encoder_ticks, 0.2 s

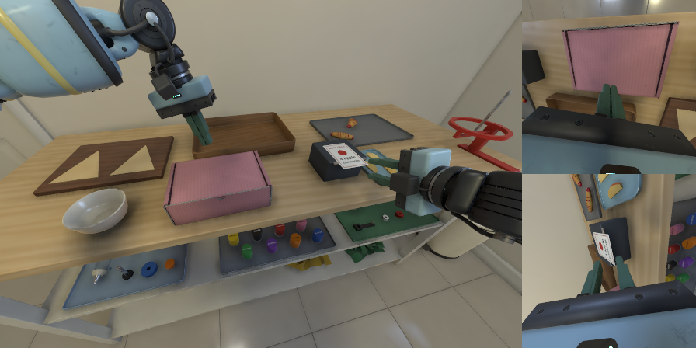R joints 132 74 -96 137 -144 53 -21, 551 -256 109, 86 22 -45, -43 -12 -89, 26. L joints 145 30 -93 77 -66 90 51, 592 139 160, 0 -24 -97, -3 97 -24, 1. Torso joints 278. Base. Head 1 41. Camera 236 2 366, 75 2 -66, 2 -100 0
3551,2887,958,3606,404,2656,1806,26,3697,2392,994,2929,1301,3075,2627,1,278,0,0,2048,2063,2518

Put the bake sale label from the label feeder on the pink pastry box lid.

3522,2876,951,3585,368,2638,1818,25,3698,2393,994,2931,1301,3076,2628,5,278,0,0,2048,2063,2518
